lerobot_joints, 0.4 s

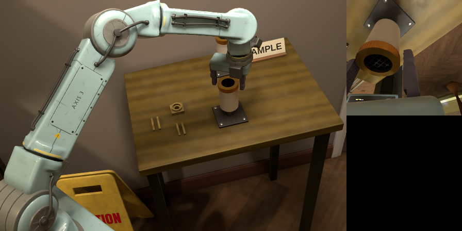R joints -8 56 -38 69 11 79 111, 686 -121 133, -1 -1 -100, 27 -96 1, 70. Torso joints 530. Camera -33 -602 922, 48 51 -71, 63 -77 -13
{"j1.pos": -7.8, "j2.pos": 55.7, "j3.pos": -38.3, "j4.pos": 68.8, "j5.pos": 10.9, "j6.pos": 78.6, "j7.pos": 110.9, "grip.pos": 97, "t1.pos": 530.2}

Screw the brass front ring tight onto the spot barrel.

{"j1.pos": -2.4, "j2.pos": 55.4, "j3.pos": -24.1, "j4.pos": 62.5, "j5.pos": -1.1, "j6.pos": 78.3, "j7.pos": 68.5, "grip.pos": 97, "t1.pos": 530.2}
